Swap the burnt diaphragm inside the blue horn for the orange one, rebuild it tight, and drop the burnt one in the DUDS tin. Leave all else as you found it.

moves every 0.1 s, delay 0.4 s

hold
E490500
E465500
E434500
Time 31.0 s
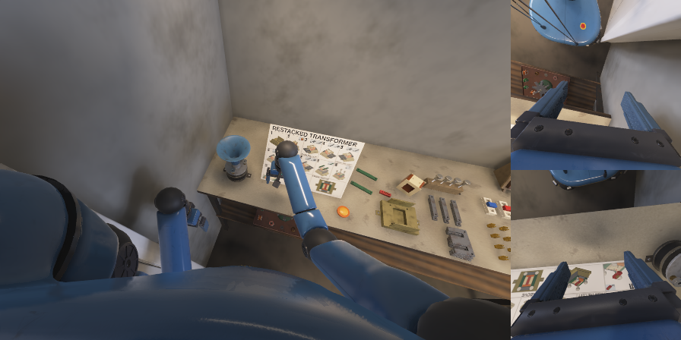C557 R531693354500600500402500519094e549642277 L444683303500600500402500518094e457650228 E511557

E411499
E407499
E424499
hold
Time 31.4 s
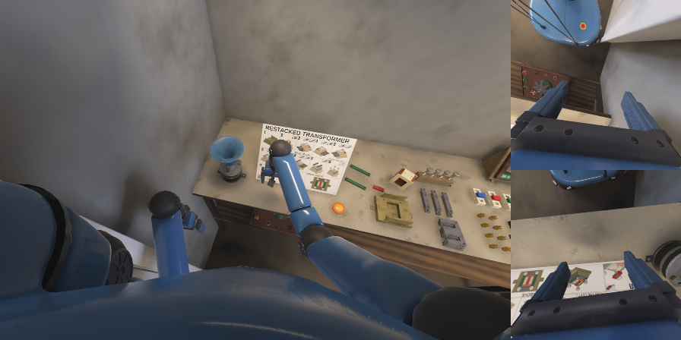C557 R521693356500600500401500511094e545642280 L439683298500600500401500511094e457650225 E506557

hold
hold
hold
hold
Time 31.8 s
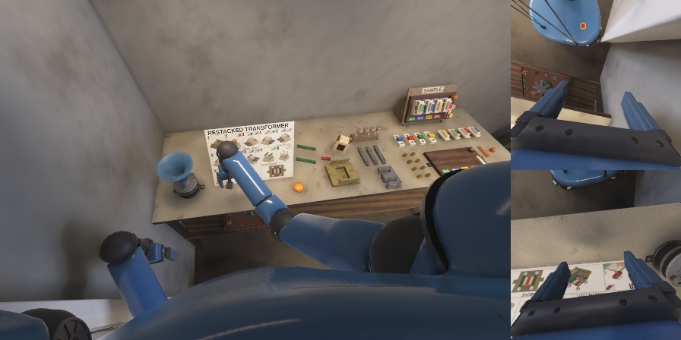C557 R475693354500600500403500474094e525642292 L419683271500600500403500474094e463650209 E485557

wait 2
R511499494 L502497512503504502460
R524499487 L505495526505508504460
R538498479 L508492539506512504460
R546498475 L510489548507515503500
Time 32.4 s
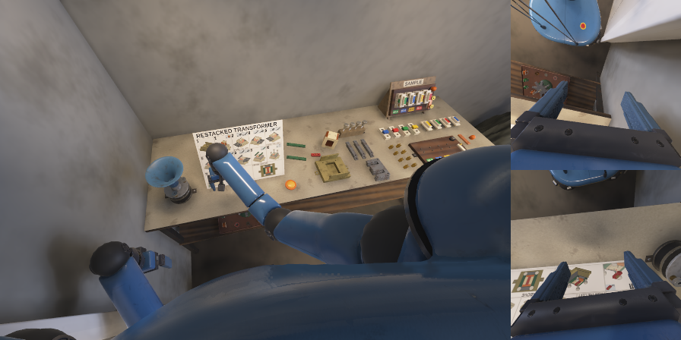C557 R470693352500600500405500470094e522642293 L418683267500600500405500470094e464650207 E483557

R544498476 L511488554507517503460
R537498480 L512489555505518502460
R527499485 L511489556504518502460
R518500490 L511488555503517502460
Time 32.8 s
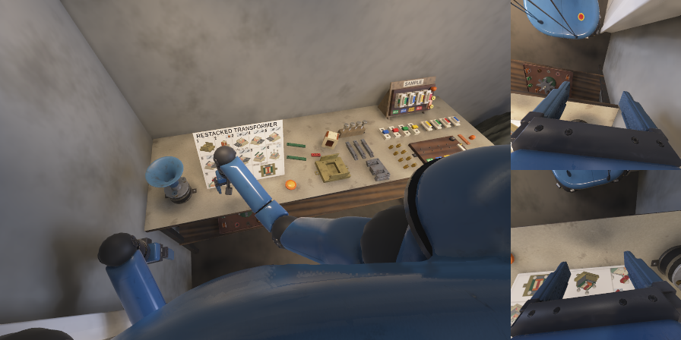C557 R482692346500600500405500470094e533649283 L420681280495600508401497484073e456652211 E483557

R509500496 L512488555503517502460
L515488550503518502471
R500500500 L527487528505520502500
L538486504506521503500
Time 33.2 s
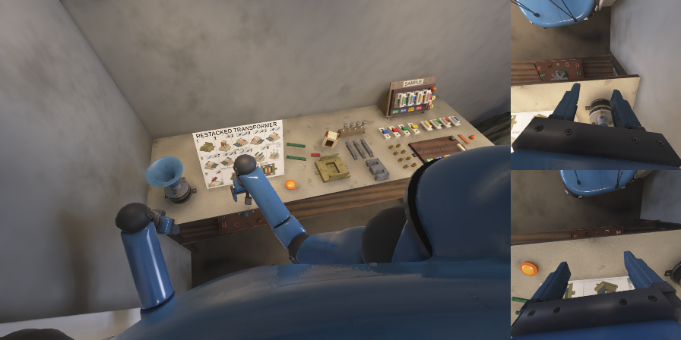C557 R496692338500600500405500470094e541652274 L425676304495599516401493510043e448654229 E483557

L539488487506518502500
L533490481504513501500
L523494484502509500500
L514497490500506500500
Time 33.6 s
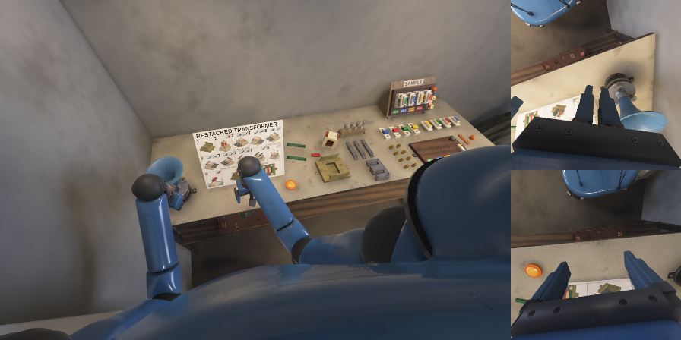C557 R498692337500600500405500470094e542652273 L433671320496598521406489533014e446653239 E483557

L506499496
hold
L500500500500500499500
hold
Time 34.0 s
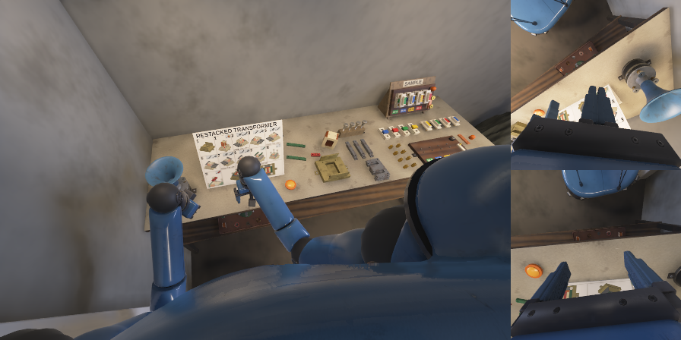C557 R498692337500600500405500470094e541652274 L447667316499596528416484552003e448654232 E483557

hold
hold
hold
B500499503
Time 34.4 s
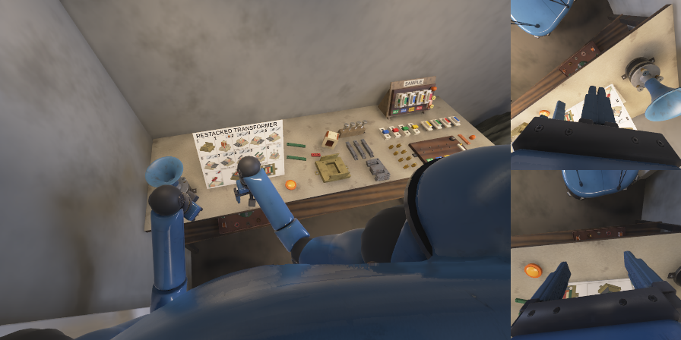C557 R498692337500600500405500470094e542652273 L449667314500596527417485554003e448654230 E483557

B501497512
B503493526
B504490539
B505487550
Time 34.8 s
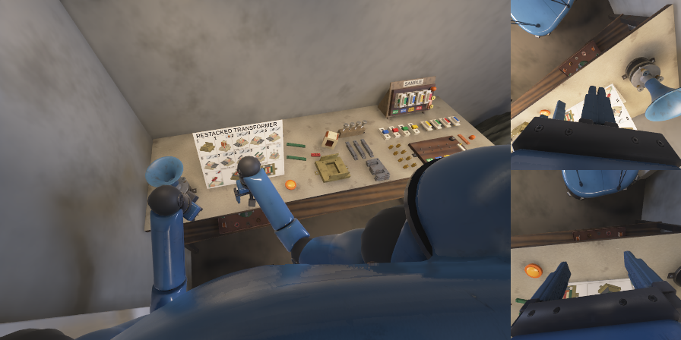C557 R498692337500600500405500470094e542652273 L448667314500596527417485554003e448654231 E483557

B506484559
B507482566
B508481571
B508481574
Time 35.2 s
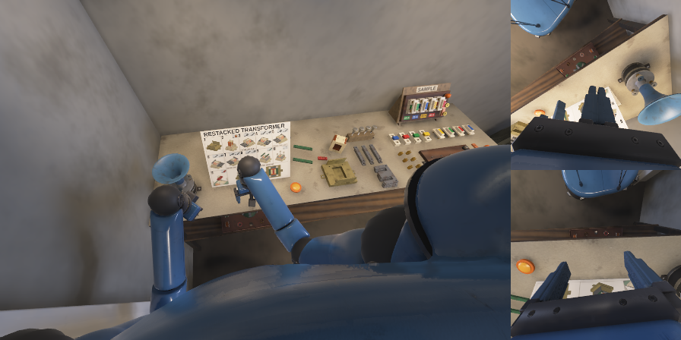C557 R498692337500600500405500470094e542652274 L449667314500596528417485554003e448654231 E483557

B508481574
B508482571
B507483565
B506486557
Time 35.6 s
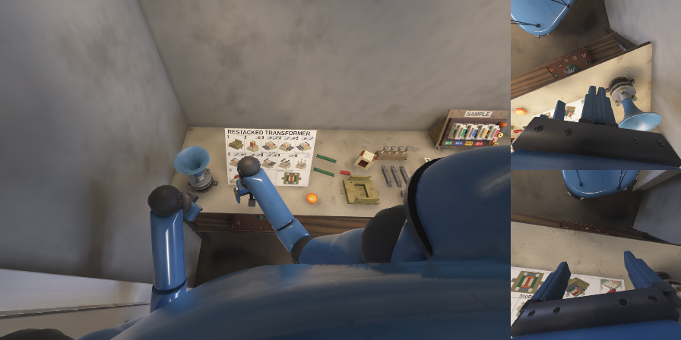C557 R498692337500600500405500470094e542652273 L448667314500596527417485554003e448654231 E483557

B505488547
B504491536
B502494523
B501497510
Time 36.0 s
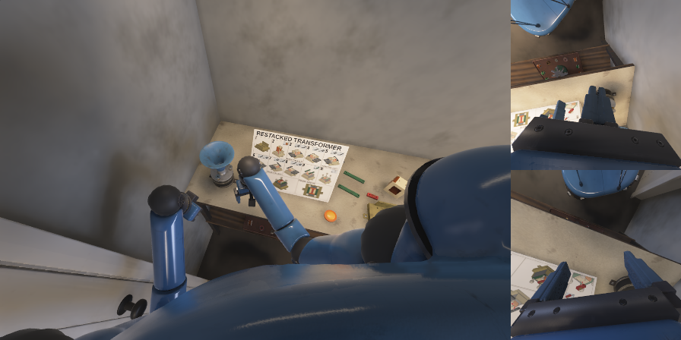C557 R498692337500600500405500470094e542652273 L448667314500596527417485554003e448654231 E483557

hold
hold
hold
hold
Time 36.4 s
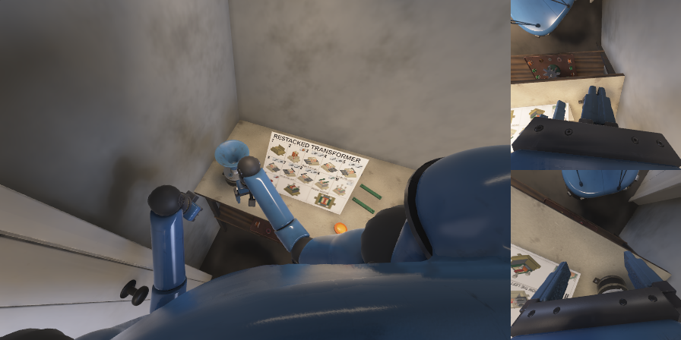C557 R498692337500600500405500470094e542652273 L448667314500596527417485554003e448654230 E483557

hold
R500501500 L500501500
R500506500e500506500 L500506500e500506500
R500514500e500515500 L500514500e500515500
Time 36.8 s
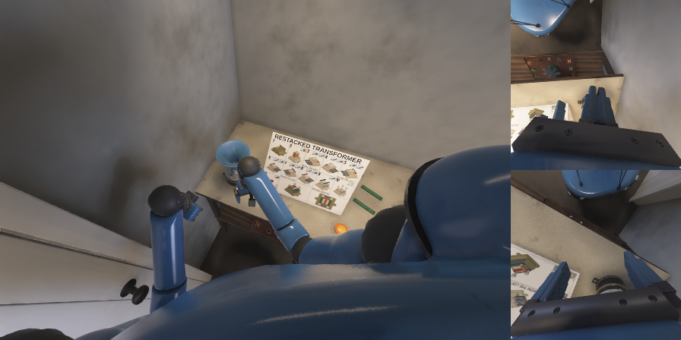C557 R498692337500600500405500470094e542652273 L449667314500596527417485554003e448654231 E483557

R500521500e500521500 L500520500e500520500
R500525500e501521499 L500525500e500521497
R500524500e501521499 L500525500e500520497
R500521500e500520500 L500521500e500520499
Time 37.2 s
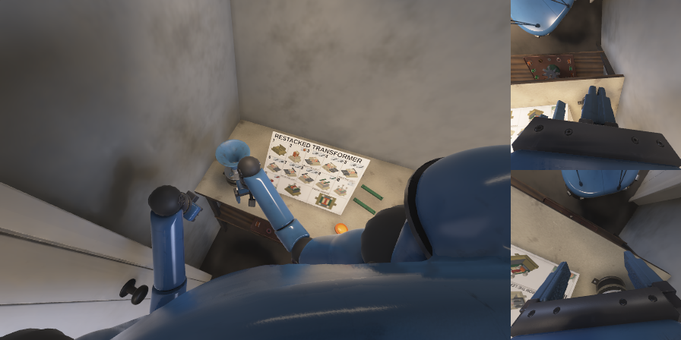C557 R498692337500600500405500470094e542651273 L448667314500596527417485554003e448653230 E483557

R500520500e500520500 L500520499e500520500
R500519500e500520500 L500519499e500520500
R500518500e500520500 L500519500e500520501
R500519500e500520500 L500519500e500520501
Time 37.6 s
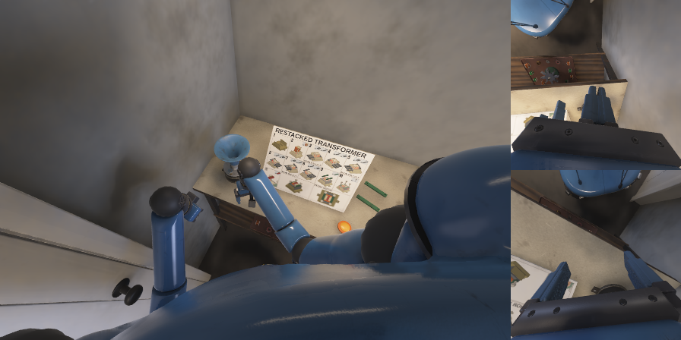C557 R498694337500600500405500470094e542651273 L449668314500596527417485554003e448653229 E483557

R500520500e500520500 L500519500e500520501
R500516499e500520500 L500516500e500520502
R500509499e499516501 L500510500e500517504
R500503500
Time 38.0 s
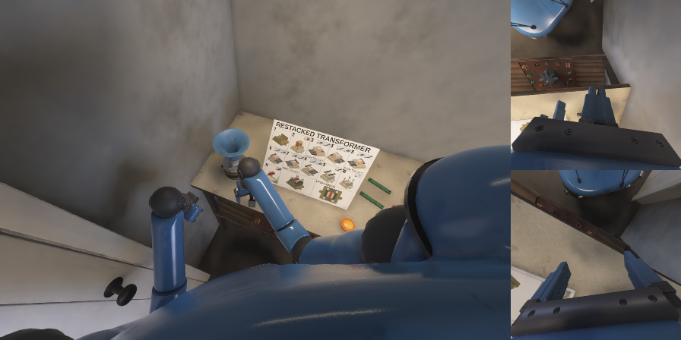C557 R498693337500600500405500470094e542651273 L448668314500596527417485554003e448653230 E483557

hold
hold
hold
hold
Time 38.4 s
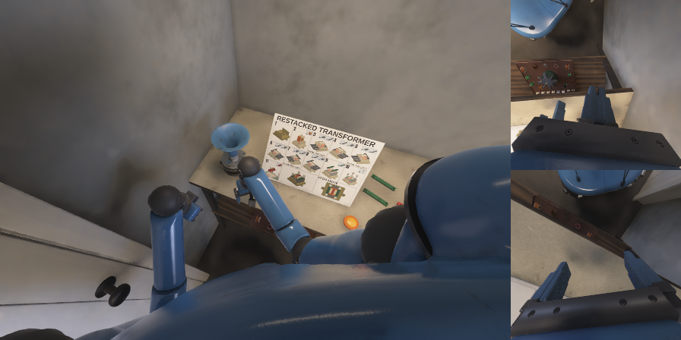C557 R498692337500600500405500470094e542652273 L448667314500596527417485554003e448653230 E483557

R509500502500511500500 L505494511502501500500
R518500505500523500500 L510487525504502500500
R528501509500535500500 L515481538505502500500
R534501510500543500500 L519477547505503501500
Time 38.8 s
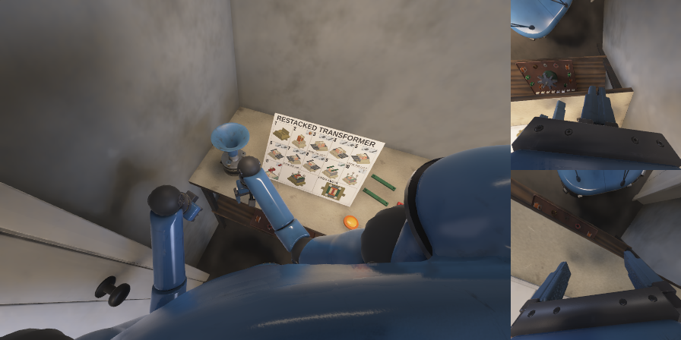C557 R498692337500600500405500470094e542652273 L448667314500596527417485554003e448654231 E483557

R533501509500541500500 L521475551505504501500
R527501508500535500500 L522474551505504500500
R520500506500526500500 L521474550504504499500
R513500503500517500500 L521474550501504499500
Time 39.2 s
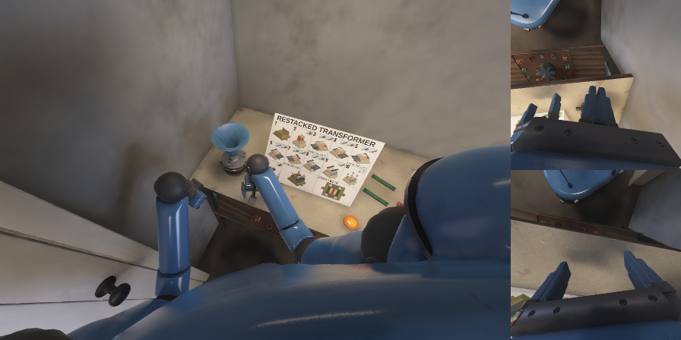C557 R507692340500600500401500511094e544653273 L453660326501594533419481555003e449653240 E483557

R506500501500508499500 L521477550498504500500
L521480550495504501500
R500500500500500500500 L521487548491503501500
L520493545488503501500
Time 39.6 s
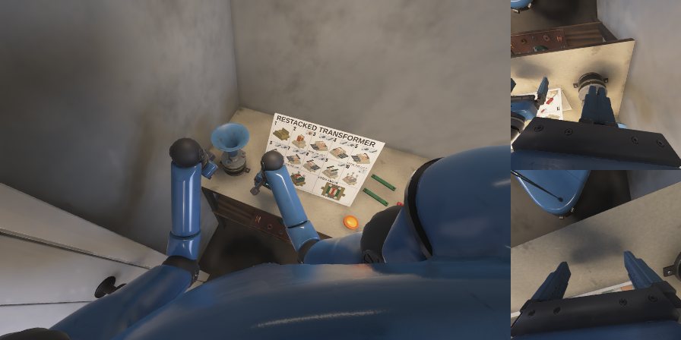C557 R518692343499600500418500557094e547653271 L464648352503593538423478560003e454644268 E483557

L516497535486503502500
R500500500 L511498525485503503500
L508499519484502503500
L507499516487501502500
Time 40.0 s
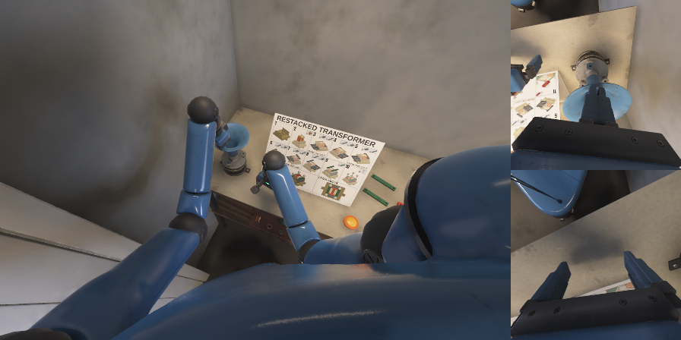C557 R519692343500600500419500559094e547653271 L472642370503596527426484565003e458632286 E483557

L507499514493501501500
L505499511497501500500
hold
L500499501
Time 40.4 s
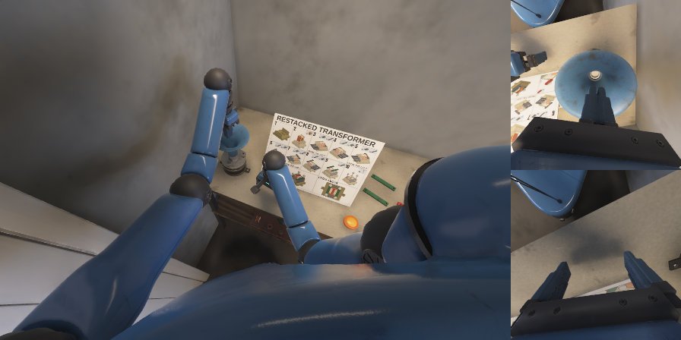C557 R519692343500600500419500559094e547653271 L477641382500600504429497570003e462611303 E483557

hold
L500500500
L500506498
L498518495
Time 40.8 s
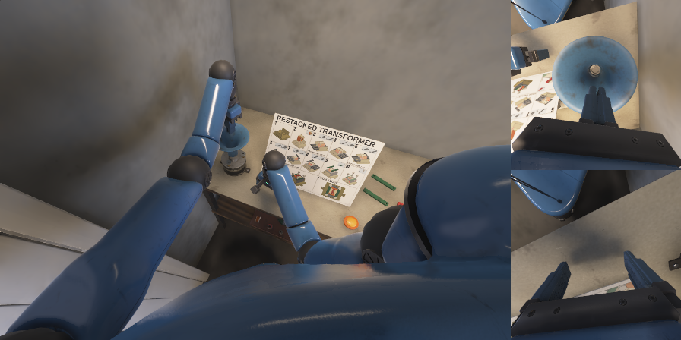C557 R519692343500600500419500559094e547653271 L479641385500600499429500571003e464600309 E483557

L497529494
L498535495
L499535497
L500530499
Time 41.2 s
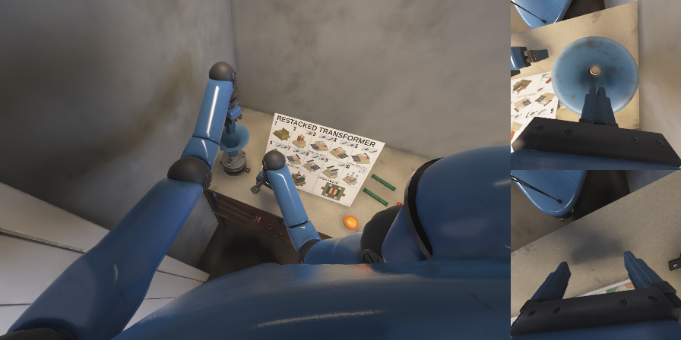C557 R519692343500600500419500559094e547653271 L479643385500600500429500571003e464601309 E483557

L500523500
L500518500
L500513500501499500527
L500506500501498500500
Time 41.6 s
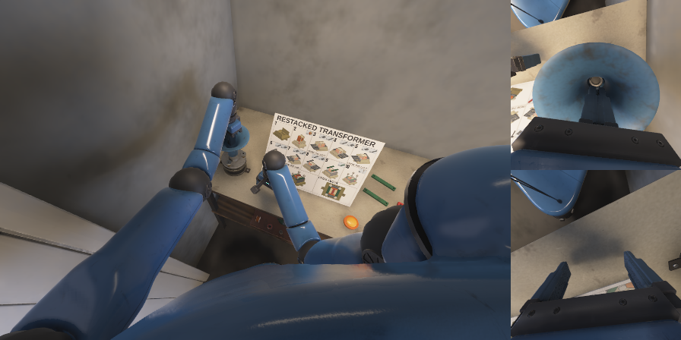C557 R519692343500600500419500559094e547653271 L478658383500600500429500571003e463607306 E483557

L500501499500498500500
hold
L500499500
L500499500500500500500
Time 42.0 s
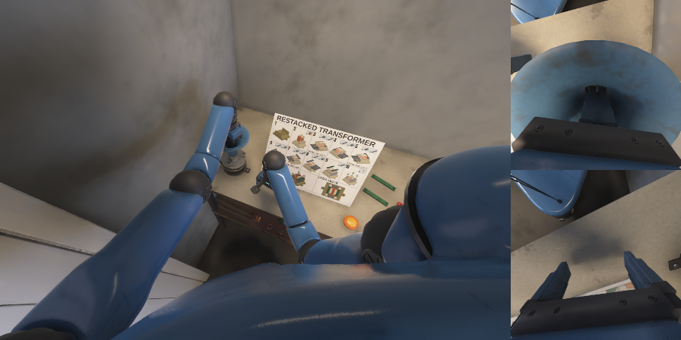C557 R519692343500600500419500559094e547653271 L478665383500600500429500570003e463609305 E483557

hold
hold
hold
hold
hold
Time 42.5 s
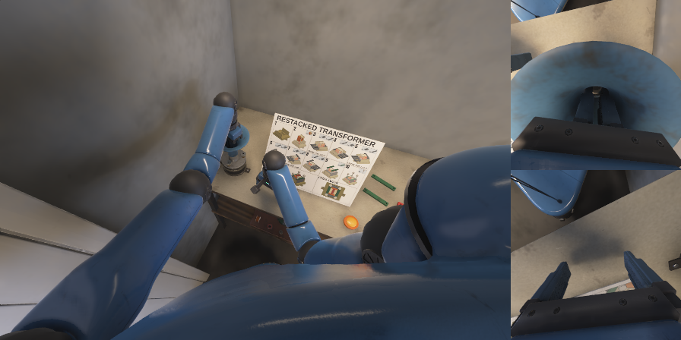C557 R519692343500600500419500559094e547653271 L478665383500600500427500568014e463609305 E483557

L500499500500476500500
L500499500500452500500
L500499500500443500500
L500499500500442500500
L500499499500442500500
L501499499500442500500
L501499500500442501500
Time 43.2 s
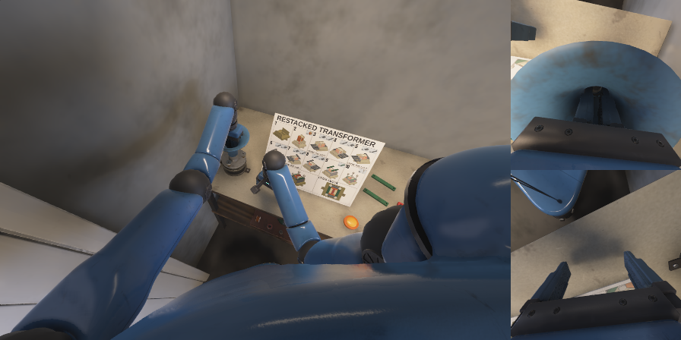C557 R519692343500600500419500559094e547653271 L478665383500600500402500519014e463609305 E483557

L501499500500443501500
L501499500500443500500
L501499500500442500500
L501499500500442501500
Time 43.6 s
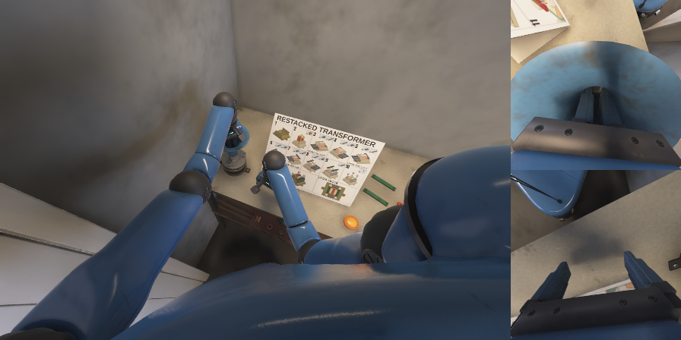C557 R519692343500600500419500559094e547653271 L478665383500600500416500445014e463609304 E483557

L501499500500443501500
L501499500500443500500
L501499500499443500493
L501499500499443500500
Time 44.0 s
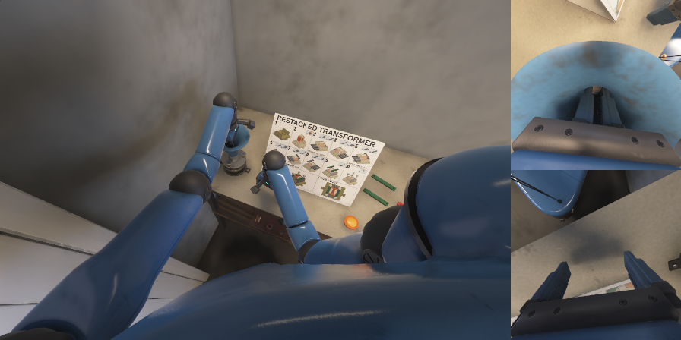C557 R519692343500600500419500559094e547653271 L478665383500600500488500401014e463609305 E483557

L501499500500446500500
L501499500499466500500
L501499501499492500500
L500500501500523500500
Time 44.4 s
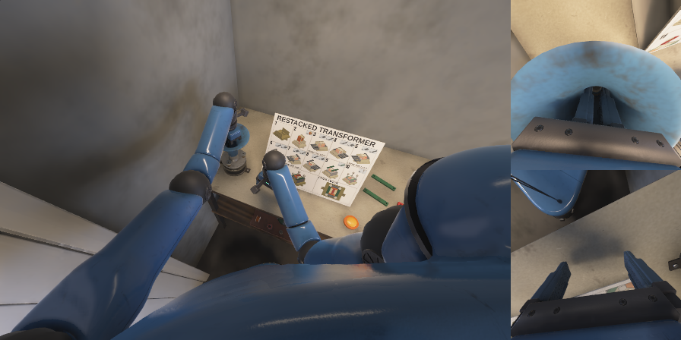C557 R519692343500600500419500559094e547653271 L478665383500600500568500427014e463609305 E483557

L500500499500548500500
L500500499500558500500
L500500500500559500500
L500500500500559500500
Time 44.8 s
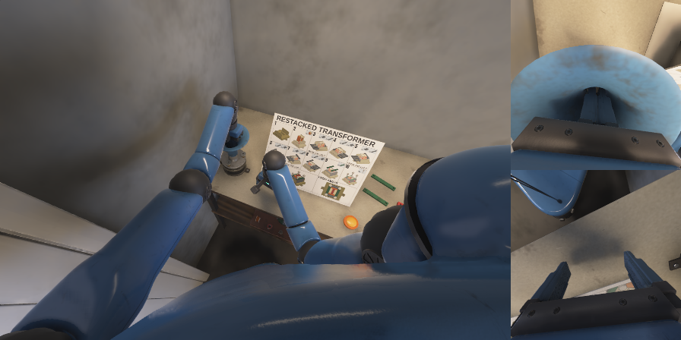C557 R519692343500600500419500559094e547653271 L478664383500600500589500454004e463608305 E483557

L500499500500559500500
L500500499500559500500
L500500499500559500500
L500500500500559500500
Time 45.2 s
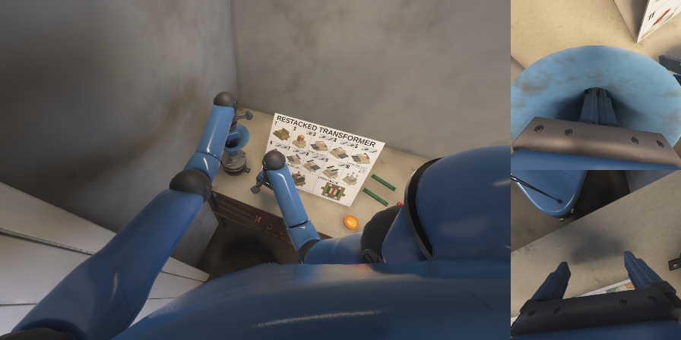C557 R519692343500600500419500559094e547653271 L478665383500600500524500403004e463608305 E483557

L500499500500559500500
L500499500500559500500
L500500500500559500500
L500499500500559500500
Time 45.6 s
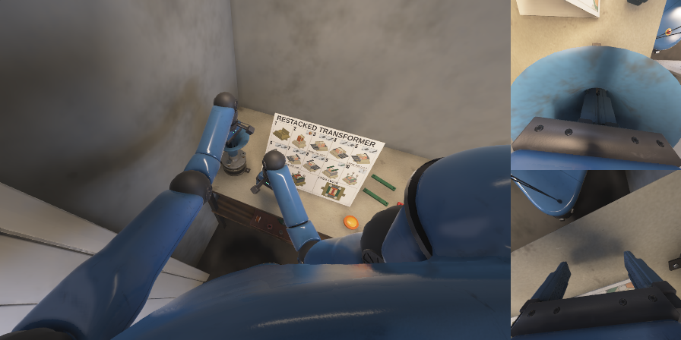C557 R519692343500600500419500559094e547653271 L478665383500600500439500421004e463609304 E483557

L500499500500560500500
L500500500500560500500
L500500500500559500500
L500499500500559500500
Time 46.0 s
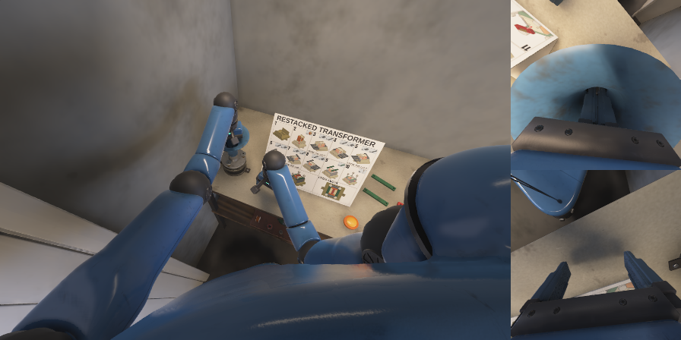C557 R519692343500600500419500559094e547653271 L478665383500600501400500497004e463609304 E483557

L500499499500559500500
L500500499500559500500
L500500500500559500500
L500499500500559500500
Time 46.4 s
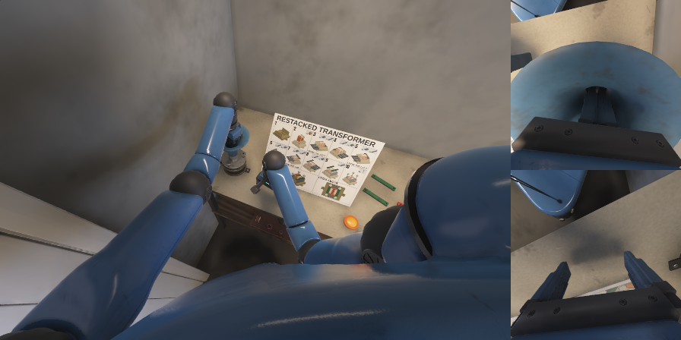C557 R519692343500600500419500559094e547653271 L478665383500600501436500577004e463609304 E483557

L500499500500559500500
L500500500500559500500
L500500500500559500500
L500500499500559500500
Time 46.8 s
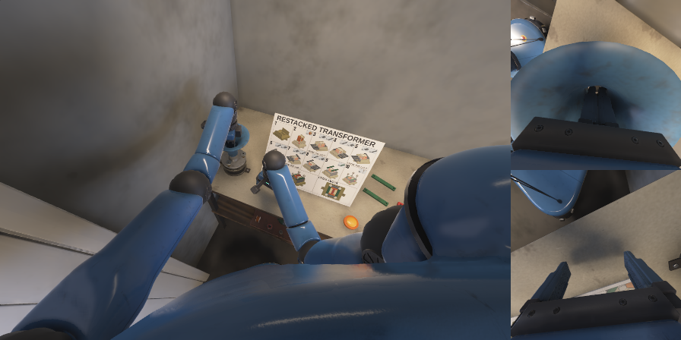C557 R519692343500600500419500559094e547653271 L478664383500600500519500598004e463609305 E483557

L500500499500556500526
L500500499500536500500
L500500500500515500500
hold
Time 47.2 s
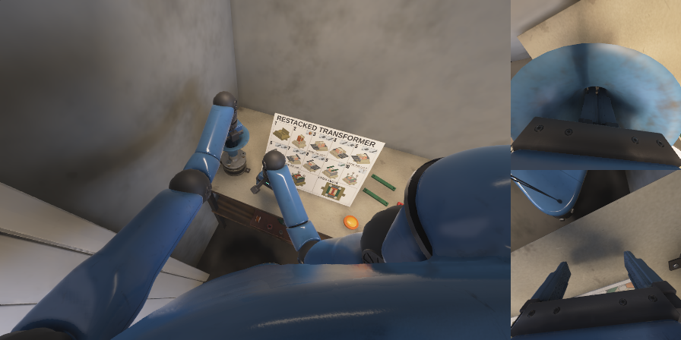C557 R519692343500600500419500559094e547653271 L478664383500600500588500547004e463608305 E483557

hold
hold
hold
hold
